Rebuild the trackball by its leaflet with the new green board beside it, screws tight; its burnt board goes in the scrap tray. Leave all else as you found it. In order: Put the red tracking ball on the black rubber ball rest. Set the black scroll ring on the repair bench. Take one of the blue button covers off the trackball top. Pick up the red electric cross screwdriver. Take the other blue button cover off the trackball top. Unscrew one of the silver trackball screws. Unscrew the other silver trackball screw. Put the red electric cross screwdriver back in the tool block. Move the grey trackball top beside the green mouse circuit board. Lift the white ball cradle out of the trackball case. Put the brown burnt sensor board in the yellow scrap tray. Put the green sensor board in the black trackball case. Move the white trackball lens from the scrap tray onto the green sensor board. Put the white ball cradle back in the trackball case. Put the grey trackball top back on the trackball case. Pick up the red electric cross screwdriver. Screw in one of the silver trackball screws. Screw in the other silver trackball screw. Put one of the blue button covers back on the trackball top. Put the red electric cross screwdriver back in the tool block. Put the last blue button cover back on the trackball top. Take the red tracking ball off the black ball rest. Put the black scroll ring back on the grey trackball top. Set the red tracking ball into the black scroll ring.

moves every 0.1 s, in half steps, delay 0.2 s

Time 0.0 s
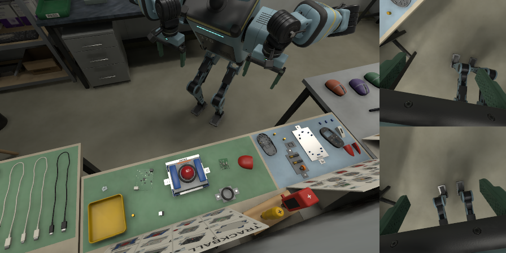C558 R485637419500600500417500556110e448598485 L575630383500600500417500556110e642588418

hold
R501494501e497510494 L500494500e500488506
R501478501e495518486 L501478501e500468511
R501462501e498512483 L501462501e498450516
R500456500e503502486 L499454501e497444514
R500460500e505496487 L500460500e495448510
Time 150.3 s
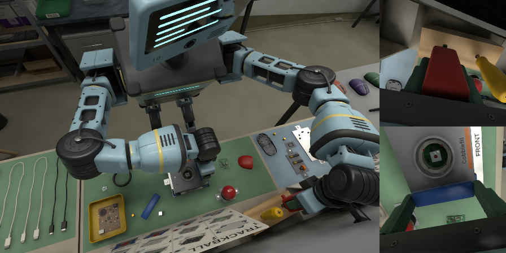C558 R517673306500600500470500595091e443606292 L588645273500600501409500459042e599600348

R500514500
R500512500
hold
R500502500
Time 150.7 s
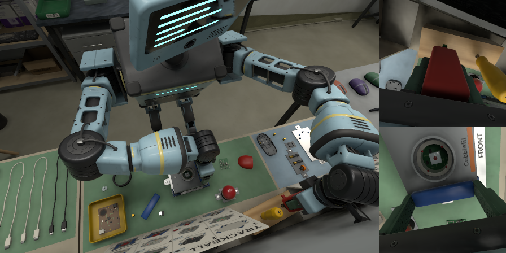C558 R517676306500600500470500595091e443607291 L588645273500600501409500459042e599600348

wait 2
R500508500
R500512500
R500512500
hold
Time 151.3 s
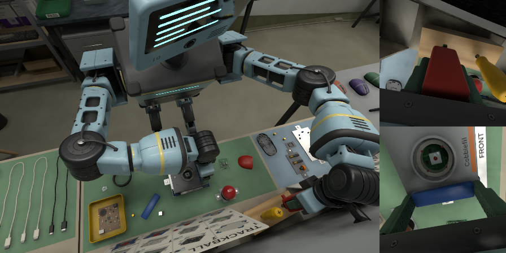C558 R517676306500600500470500595091e443607291 L588645273500600500409500459042e599600348

R499502501
R499492501
hold
R500492500
hold
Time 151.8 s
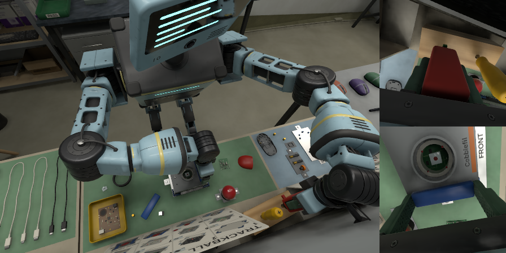C558 R517675306500600500470500595091e443607291 L588645272500600501409500459042e599600348

hold
hold
R500504500
R500508500500500500513
hold
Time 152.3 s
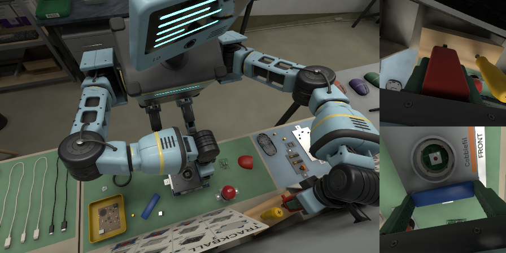C558 R517675306500600500470500595091e443607291 L588645273500600501409500459042e599600348

hold
hold
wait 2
R500486500 L500500500500500500528
R497472500
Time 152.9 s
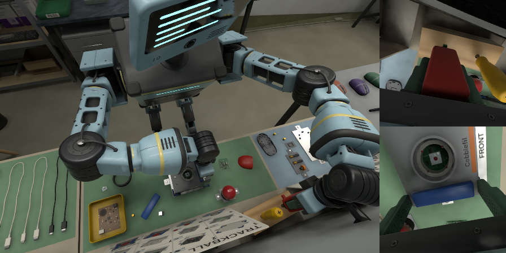C558 R517676306500600500470500595104e443608291 L588645273500600501409500459042e599600348

R485462490
R471460481500504500503
R460470472500516500500e456476500
R454482469500526500500
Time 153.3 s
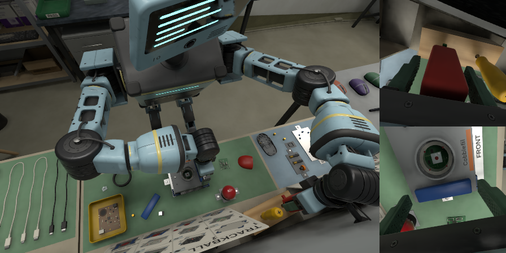C558 R515670304500600500471500596104e439604291 L588645273500600500409500459070e599600348

R449492463500534500500
R442496458500536500500 L500498500
R434496453500538500500 L500482500
R429498451500538500500 L500462500
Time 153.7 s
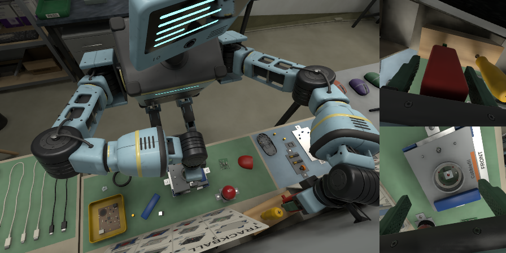C558 R505666297500600500490500600107e427602291 L588645273500600501409500459070e599600348

R427500448500536500500 L500454500
R427500448500536500500 L500454500
R429502451500536500500e440502512 L500454500
R436504455501536501500e444500514 L499456499
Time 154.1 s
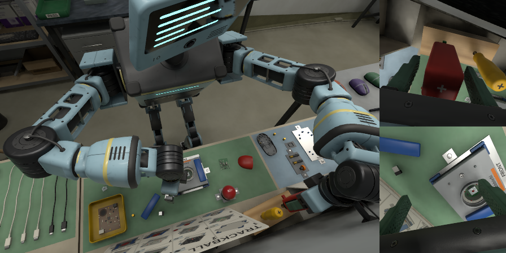C558 R490666286501600500518500598107e411603292 L588638273500600501409500459070e597597348

R443510460500534500500e456506511 L500456500
R450516464500530500500e464510509 L497454500
R463528475500518500500 L486452502
R475534482 L474452508500502500497
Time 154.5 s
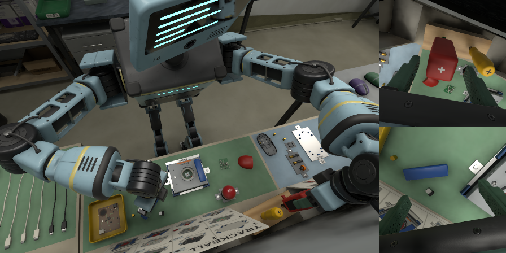C558 R477667277501600500543500590107e401604295 L588628273500600501409500459070e592593347

R486526491 L470466509500514500500e489478505
L470482509500526500500e494484505
L470490509500534500500e498492504
L467494509500538500500e501496504
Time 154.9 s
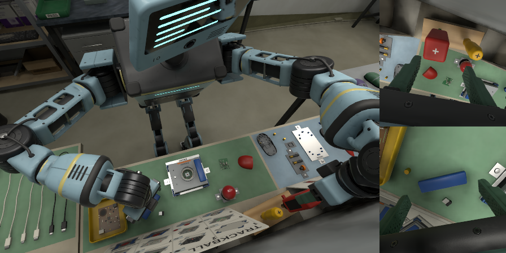C558 R472673274501600500548500588107e398607295 L583619274500600500406500465067e590589347

L464494509499538501500e503496503
L463496510499536501500e503496503
L460498513500536500500
L457498513500538500500
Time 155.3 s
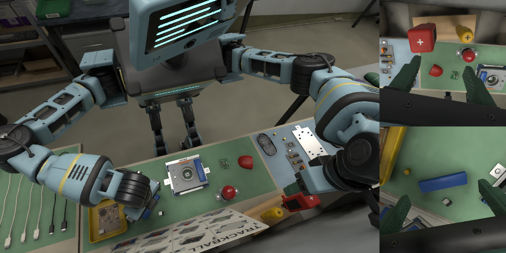C558 R472673274501600500547500588107e398607295 L575618276500600500400500492067e590588348

L454500513500538500500
L454502513500536500500
L454502513500536500500
L457502513499536501500
